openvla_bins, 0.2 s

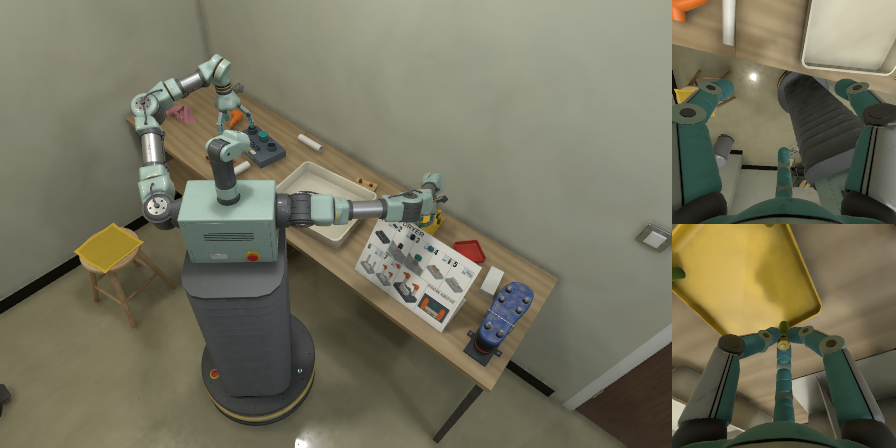R 371 -6 1837, -5 65 75, -13 74 -65, 8, tips 0 -13 146, 11 6 147, -10 6 146. L -400 -383 1646, 4 68 74, 100 -6 0, 121, tips 0 69 147, 59 -34 147, -59 -34 147. Base. Camera 1429, 5 -66 -75

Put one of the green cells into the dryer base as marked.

111 106 113 132 120 147 0 128 128 128 128 128 128 128 128 128 139 131 127 124 143 117 185 128 126 128 123 131 128 133 131 128 128 128 128
